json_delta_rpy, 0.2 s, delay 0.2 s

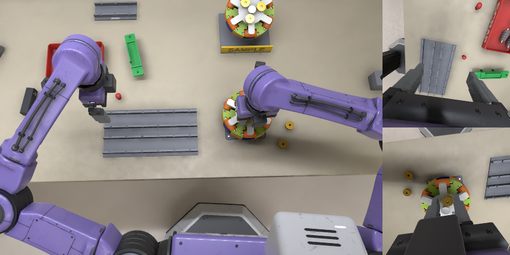R 426 -11 108, 0 0 -100, -15 99 0, 32. L 438 362 177, 0 0 -100, 100 8 0, 94. Base. Camera 142 132 963, 29 1 -96, 5 -100 0

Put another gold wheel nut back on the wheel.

{"right": {"position": {"x": 9.8, "y": -48.0, "z": 0.1}, "rotation": {"roll": -0.1, "pitch": -0.1, "yaw": -5.3}, "grip": 0.41}}
